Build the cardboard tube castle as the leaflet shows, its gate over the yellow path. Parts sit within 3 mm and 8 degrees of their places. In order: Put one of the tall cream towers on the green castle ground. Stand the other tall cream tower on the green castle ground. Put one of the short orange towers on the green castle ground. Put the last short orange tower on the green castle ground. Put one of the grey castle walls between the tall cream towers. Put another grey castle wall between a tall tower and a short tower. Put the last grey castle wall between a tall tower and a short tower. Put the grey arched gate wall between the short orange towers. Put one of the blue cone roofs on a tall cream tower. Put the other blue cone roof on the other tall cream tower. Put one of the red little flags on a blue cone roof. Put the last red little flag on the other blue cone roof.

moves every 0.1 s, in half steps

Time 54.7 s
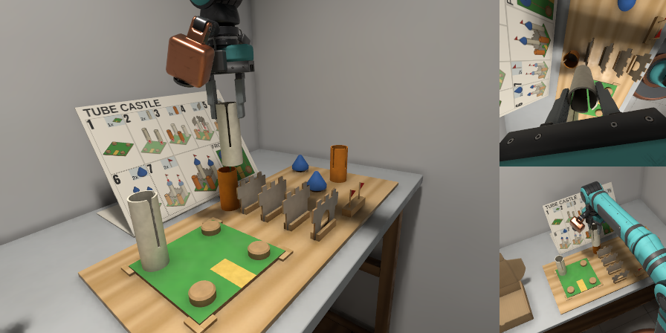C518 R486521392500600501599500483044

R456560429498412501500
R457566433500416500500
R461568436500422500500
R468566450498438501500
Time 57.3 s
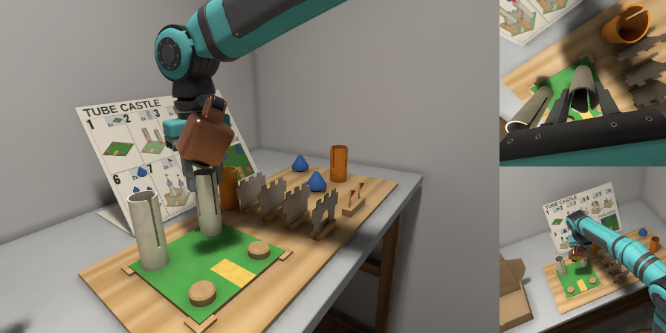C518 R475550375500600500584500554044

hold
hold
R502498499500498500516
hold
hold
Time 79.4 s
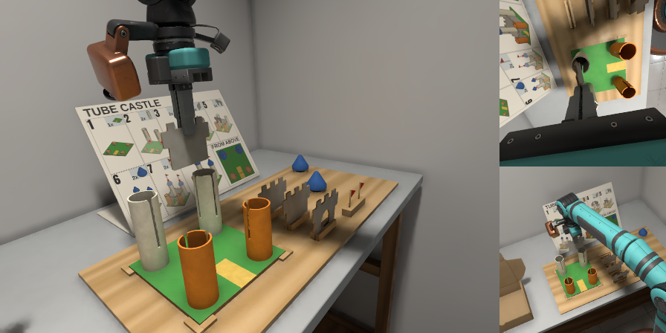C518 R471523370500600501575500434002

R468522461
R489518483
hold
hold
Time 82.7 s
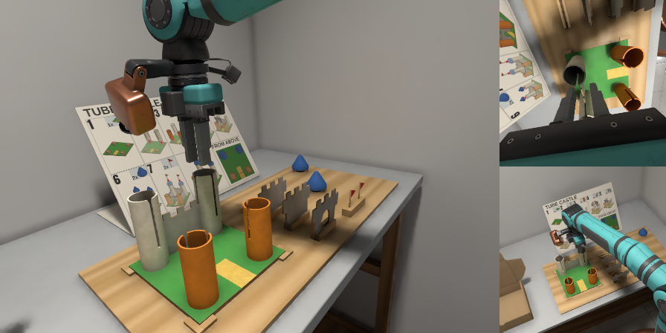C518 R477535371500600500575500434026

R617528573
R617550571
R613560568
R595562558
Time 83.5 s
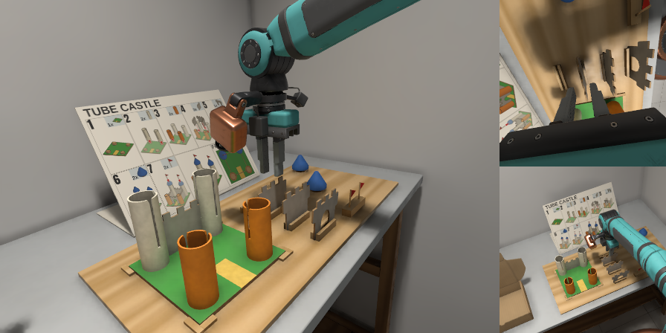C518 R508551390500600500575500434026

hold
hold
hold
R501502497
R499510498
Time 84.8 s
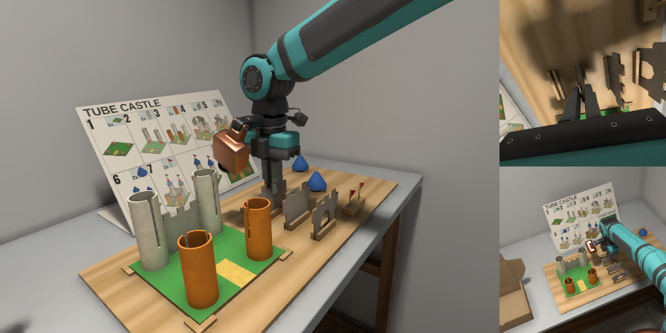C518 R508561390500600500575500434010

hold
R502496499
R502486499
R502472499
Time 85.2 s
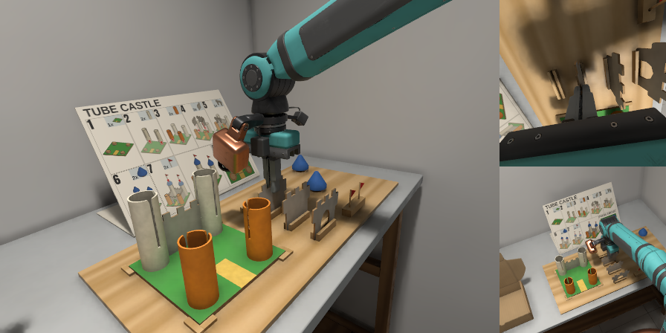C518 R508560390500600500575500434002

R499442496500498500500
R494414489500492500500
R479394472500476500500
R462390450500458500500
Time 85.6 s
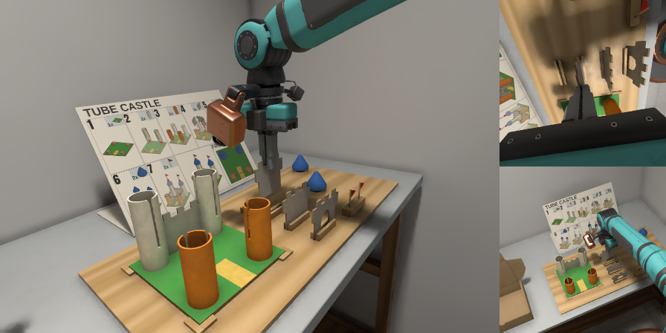C518 R505545387500600500581500441002

R441390428500436500500
R429396414500422500500
R423412405498414501500
R420436402498412501500
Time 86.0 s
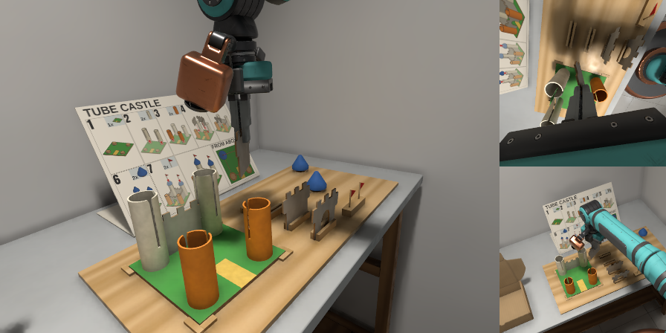C518 R492527372500600501599500486002

R420464402498412501500
R420484402498412501500
R420496402498412501500
R421500404498414501500
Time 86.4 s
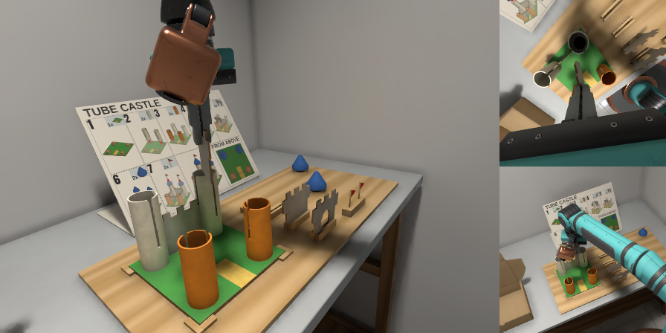C518 R480524357500600500594500534002

R427500410500420500500
R437502423500430500500
R456508446498452501500
R475514469498472501500
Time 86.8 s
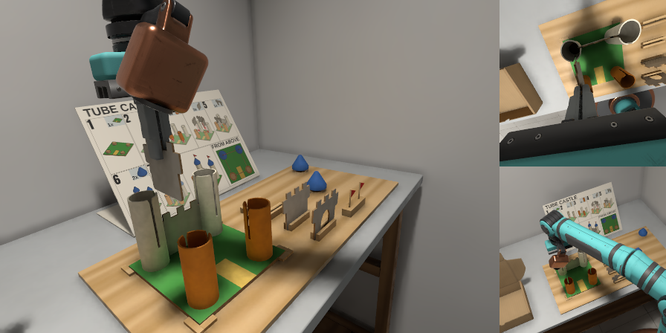C518 R467525342500600500569500572002

R492512486498488501500
hold
hold
hold
R501504502
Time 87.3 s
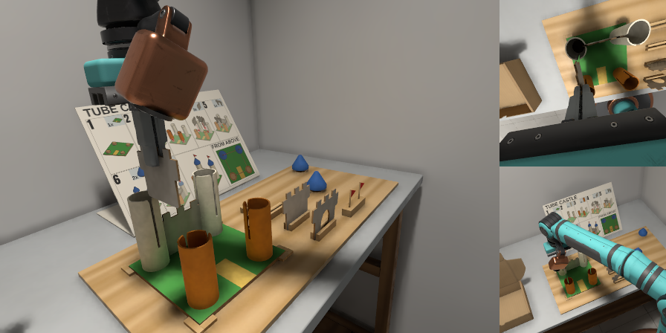C518 R466526341500600500567500575002

R501514502
R501536502
R502556499
R502570499
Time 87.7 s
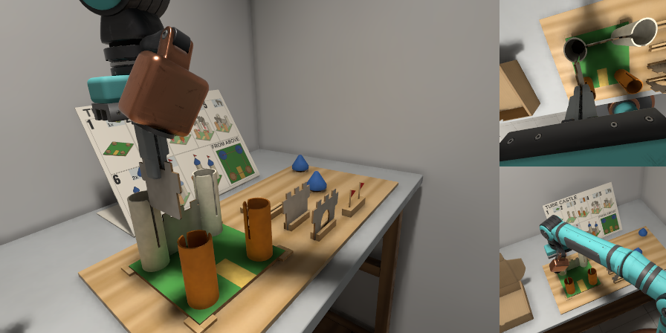C518 R466532341500600500567500575002

R502578499
R503578501
R503578501
R502572499
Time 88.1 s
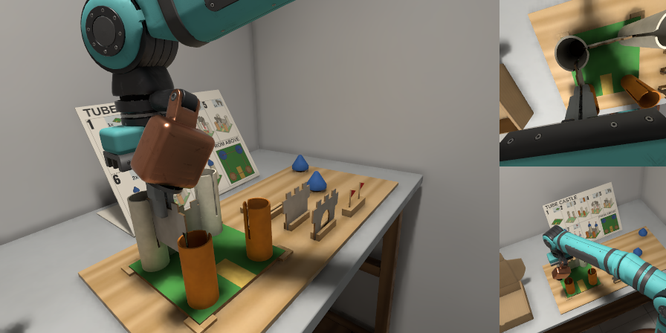C518 R466547341500600500567500575002

R504566499
R502552499
R502540499
R502522499
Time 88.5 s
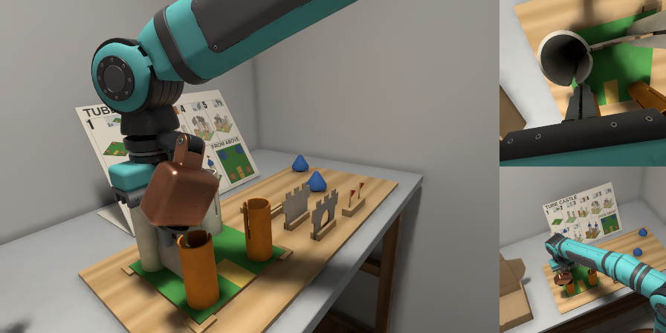C518 R466558341500600500567500575002

R502510499
R503502501
hold
hold
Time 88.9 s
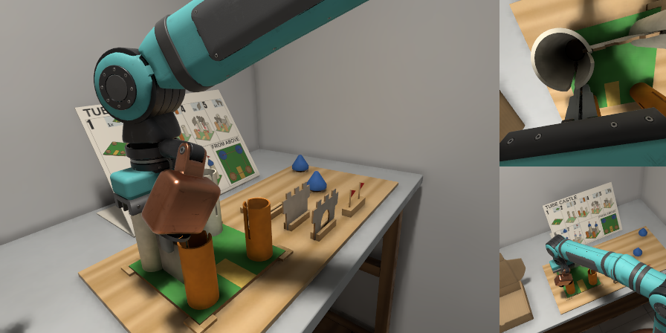C518 R466560341500600500567500575002

R502498499500500500510
R502498499500500500505
R502494499500500500503
R503484501
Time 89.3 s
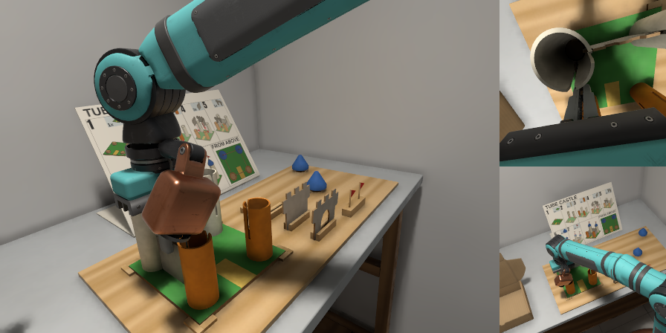C518 R466560341500600500567500575004

R503468501
R502448499
R507434502500504500510
R514430508500510500500
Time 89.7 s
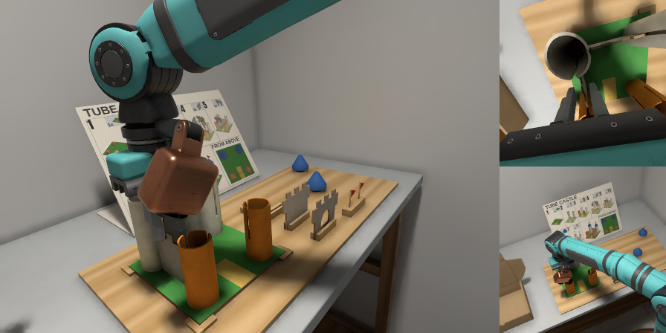C518 R466552341500600500567500574025

R533442524500526500500
R556462541500546500500
R577478556502564499500
R591490566502576499500
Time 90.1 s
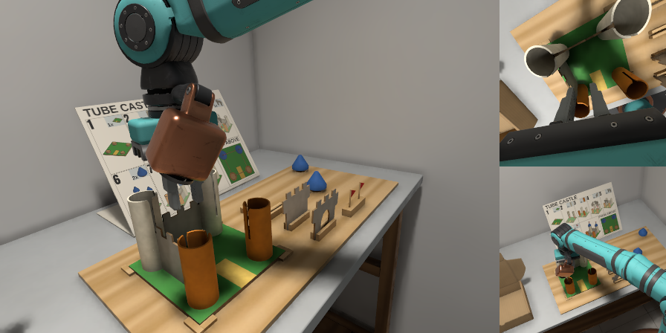C518 R475544348500600500583500555025

R597496570500580500500
R598498572500582500500
R598500572500582500500
R597502570502582499500
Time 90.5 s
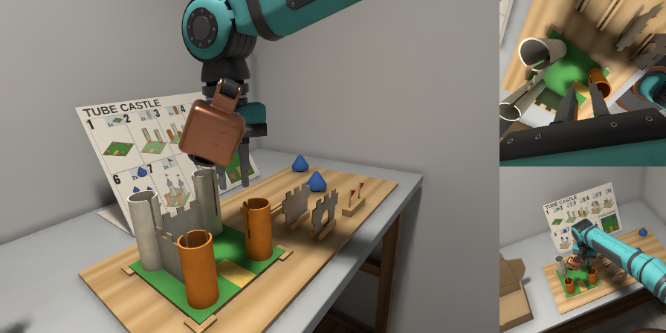C518 R492544361500600499600500507025

R599510570502582499500
R597520570502582499500
R594528567502578499500
R583532563502570499500
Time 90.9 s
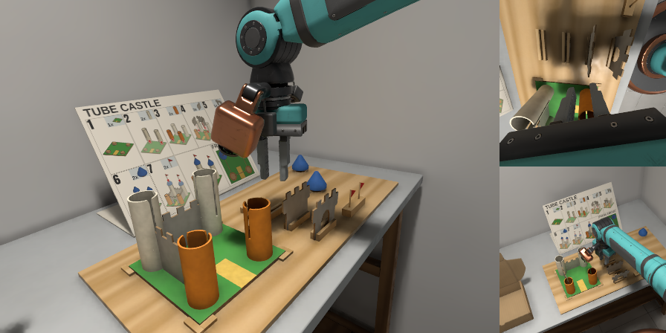C518 R510547373499600499590500456025

R567528547502554499500
R542520531502534499500
R522510513501518497500
R508504505
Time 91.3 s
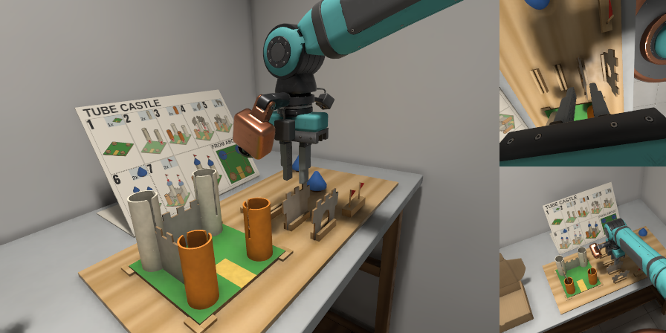C518 R519551380500600500575500434025

hold
hold
hold
R501502497
R501510497
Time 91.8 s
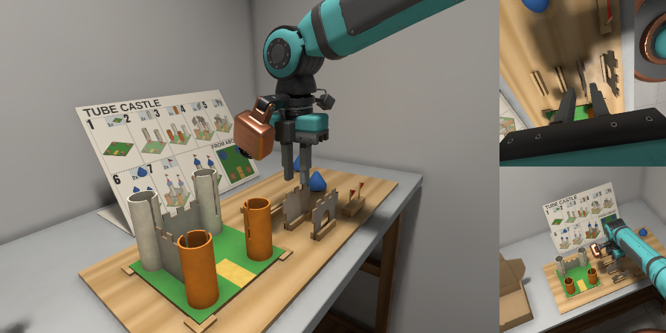C518 R519552380500600500575500433025

R501524497
R500536500
R500540500
R502534499
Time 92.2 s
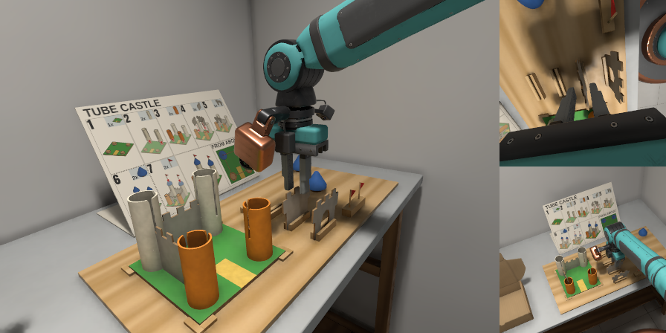C518 R519558380501600500575500434025

R501522497
R501512497501500502475
hold
hold
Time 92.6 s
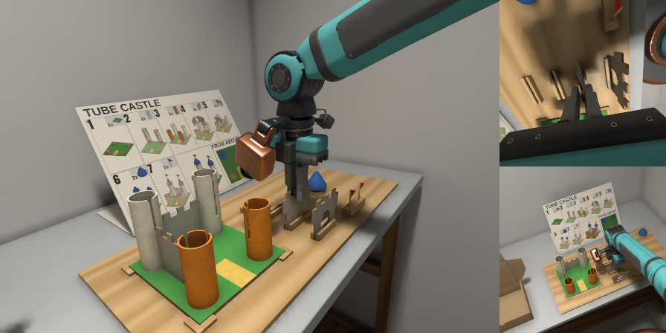C518 R519561380500600500575500434011

R502498499
R502496499
R502486499
R502470499
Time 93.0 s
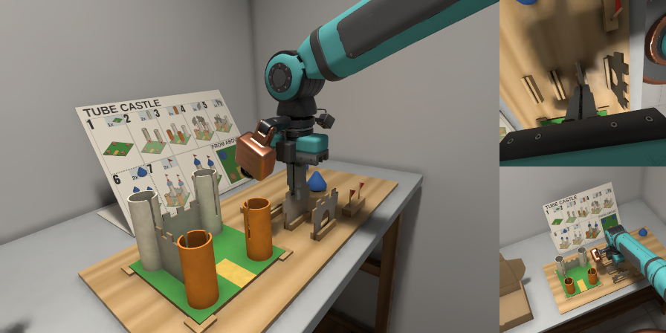C518 R519561380500600500575500434002

R499442498500502500500
R496416495500508500500
R483396489500524500500
R470390483500544500500
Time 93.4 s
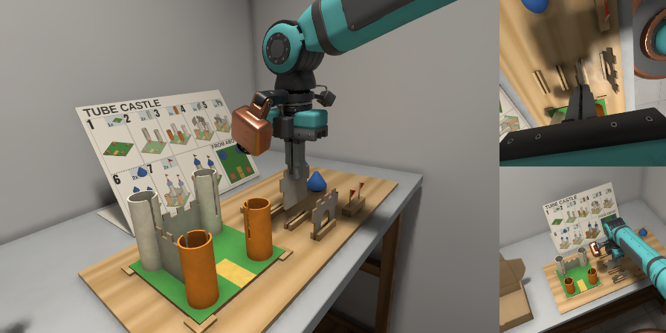C518 R518547380500600500571501429002

R455390476499564498500
R446396471498578501500
R441414469498586501500
R439436468500588500500
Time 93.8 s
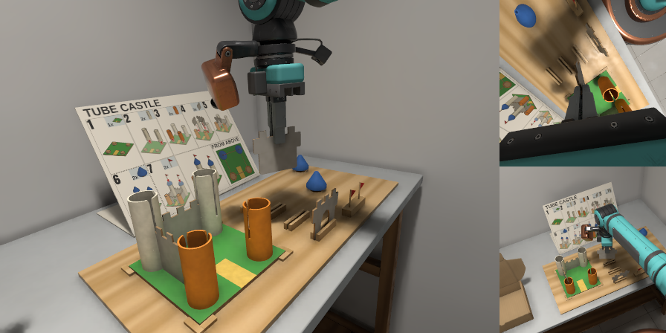C518 R509529375500600500532500405002

R439462468500588500500
R439482468500588500500
R439494468501588502500
R439498469501586502500
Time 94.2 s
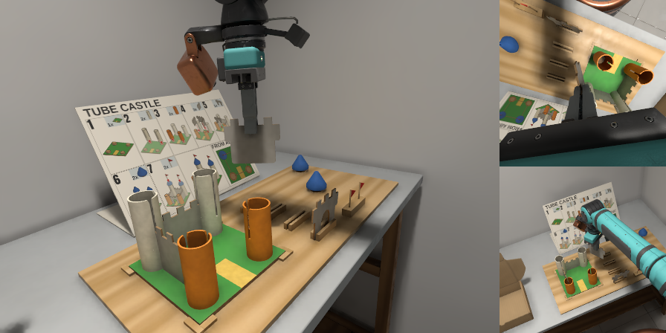C518 R497524370500600500477500403002

R446500469501578502500
R454500475500568500500
R468508482500548500500
R481512490498528501500
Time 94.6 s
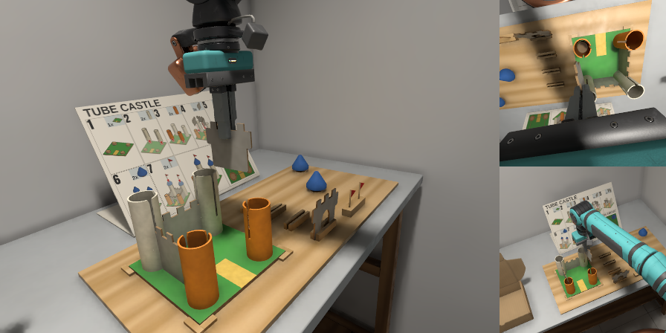C518 R488525365500600500438501422002

R493512494
hold
R502500499500502500500
hold
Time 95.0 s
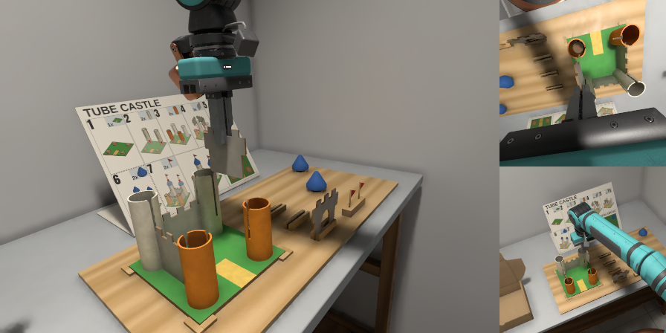C518 R487527364500600500434500425002

hold
R502504499
R502514499
R502536499
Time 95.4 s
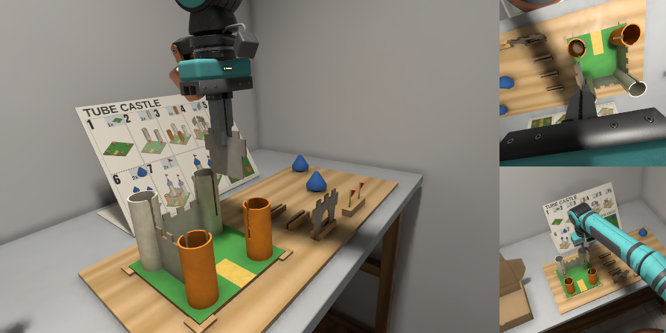C518 R487528365500600500433500425002

R502556499
R502572499
R502578499
R502580499
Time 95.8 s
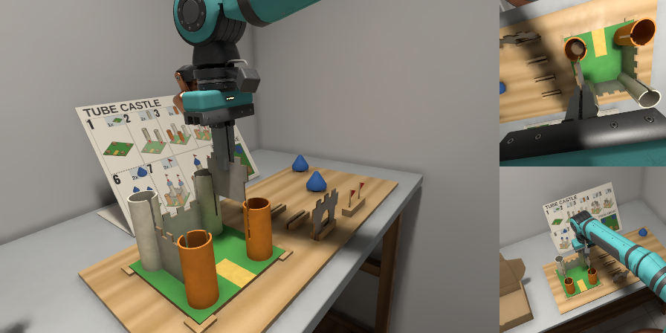C518 R487538365500600500433500425002

R502578499
R502574499
R502568499
R502554499
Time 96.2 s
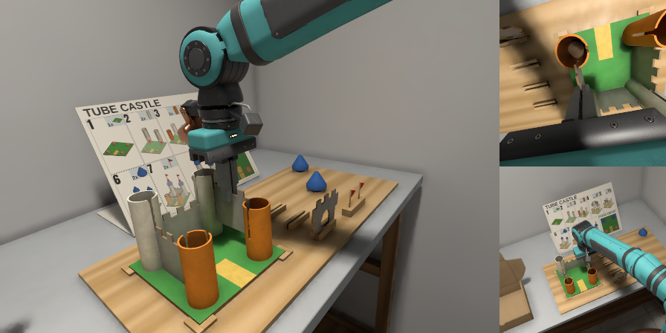C518 R487552365500600500434500425002

R502538499
R502522499
R502510499
hold
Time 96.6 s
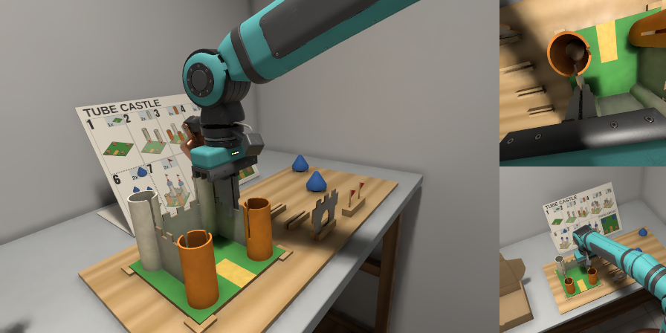C518 R487560365500600500433500425002

hold
R502498499500500500510
R502498499500500500505
R502498499500500500506
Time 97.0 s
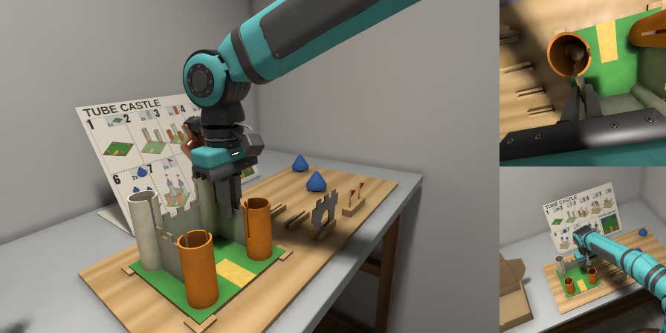C518 R487560365500600500434500425005

R502492499
R502482499
R502462499
R502444499500500500521
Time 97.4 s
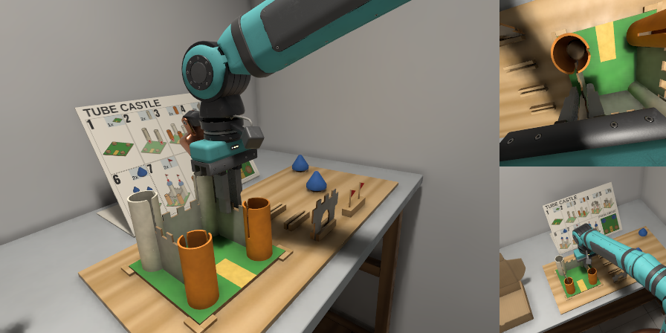C518 R487556365500600500434500425025

R504438499500502500500
R508442499500508500500
R524456502500524500500
R543472505500544500500
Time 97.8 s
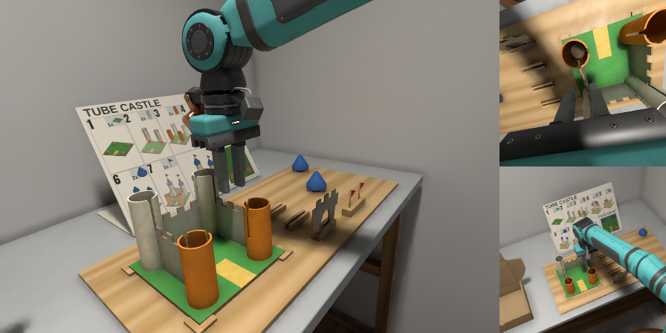C518 R488547365500600500429500429026

R563486508500564500500
R576494510500578500500
R585496511502584499500
R585498511502586499500
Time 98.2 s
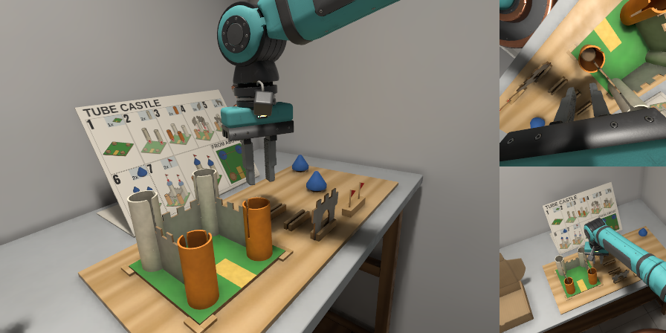C518 R503545367500600500403500474026

R585502511502588499500
R585504511500588500500
R585512511499588498500
R585518509499586498500
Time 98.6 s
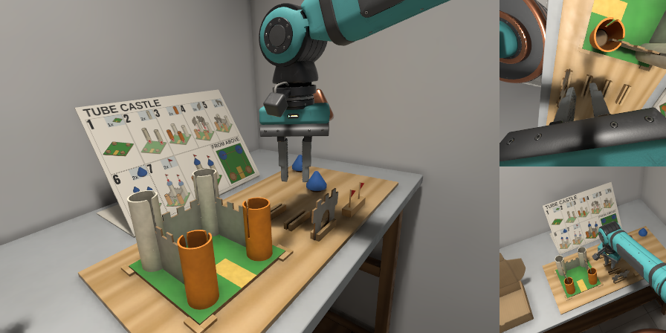C518 R518547369500600500405500530026

R576524510499578498500
R567524507502568499500
R547518506502546499500
R529510502502528499500
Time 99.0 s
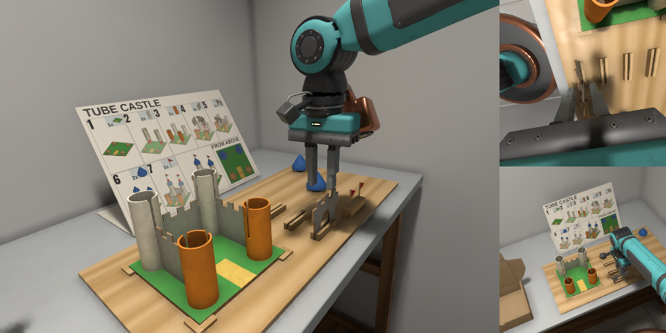C518 R529551370499600500423499564026

hold
hold
R502498499
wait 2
R502504499
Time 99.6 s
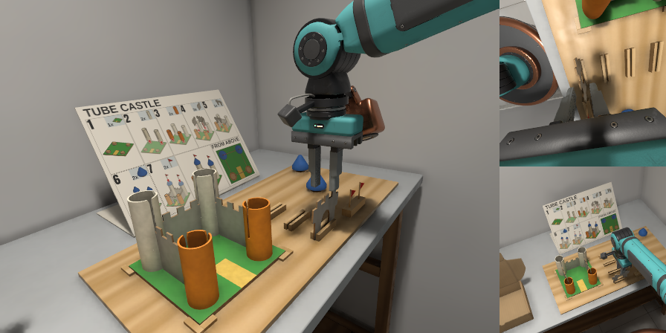C518 R530552370500600500425500566026

R500510500
R500524500
R502536499
R502540499
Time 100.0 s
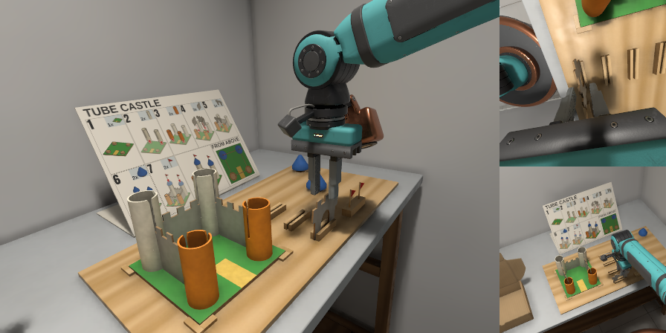C518 R530557370500600500425500566026

R502534499
R501522497
R501512497500500500474
hold
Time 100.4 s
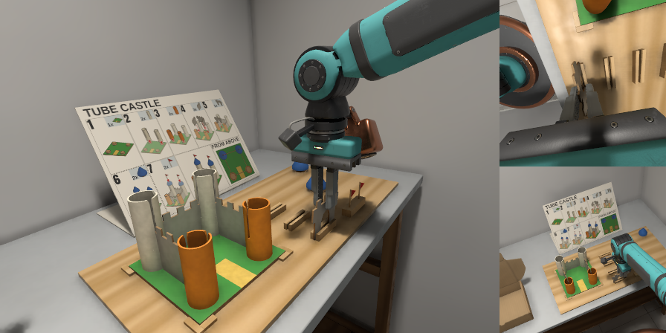C518 R530561370500600500425500566004

hold
hold
R502496499
R502486499
R502468499
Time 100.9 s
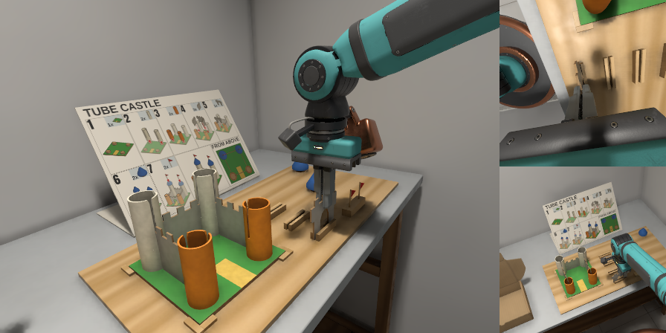C518 R530560370500600500425500566002

R499434496
R490404491
R466382477
R437378458
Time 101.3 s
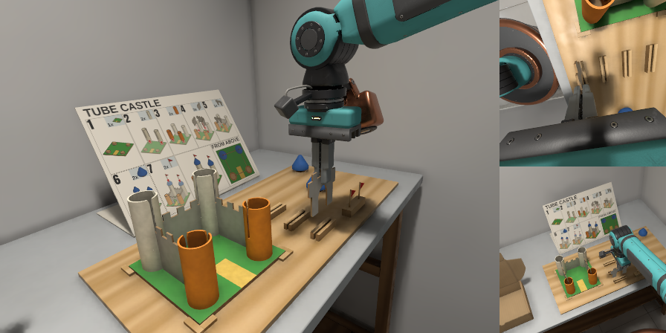C518 R529548369500600500425500566002

R408390437
R387410423
R376446414
R375480413
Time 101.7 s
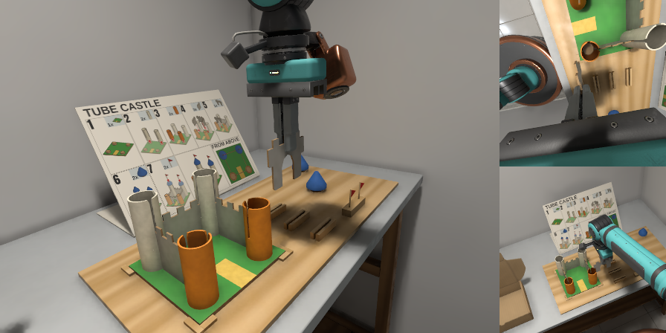C518 R509529357501600501425500566002

R384512420
R401528430
R430532451
R461524470
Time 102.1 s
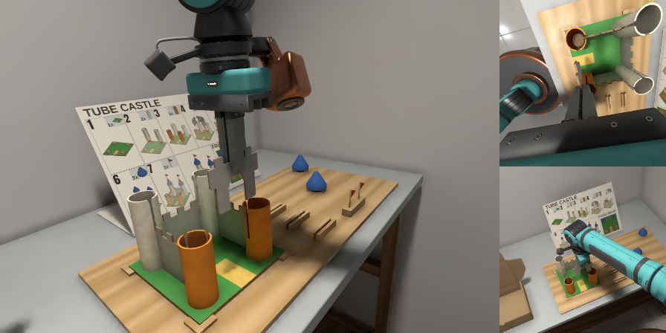C518 R491532344501600501425500566002

R484512485
R496504495
hold
R500500500
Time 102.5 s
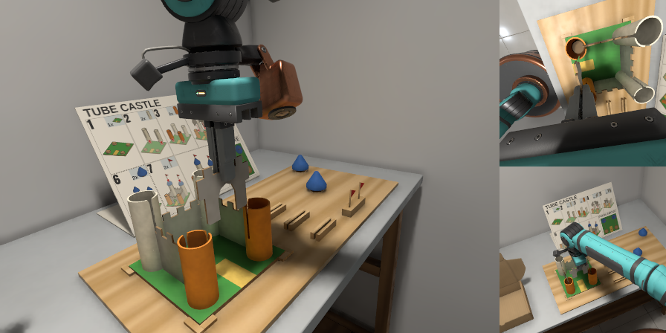C518 R488534342500600500425500566002

hold
hold
R502504499
R502514499
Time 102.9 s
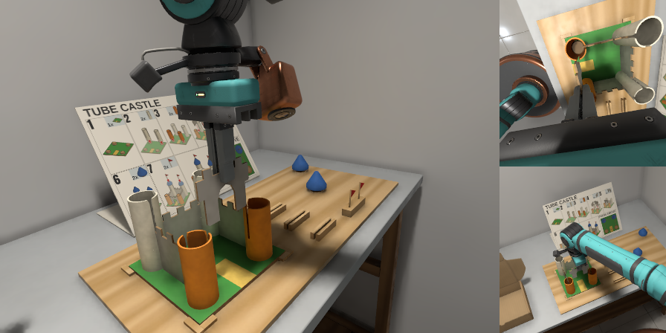C518 R488535342500600500425500566002

R502536499
R502556499
R502572499
R502578499
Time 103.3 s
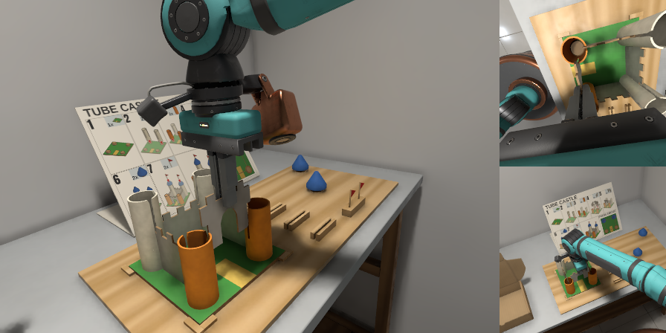C518 R488545342500600500425500566002

R502574499
R502566499
R502552499
R502538499
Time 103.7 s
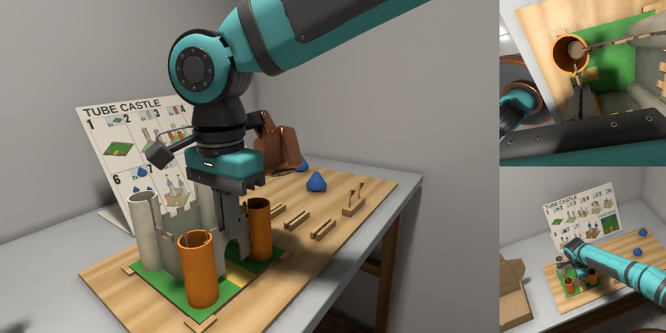C518 R488557342500600500425500566002

R502522499
R502510499
hold
hold
hold
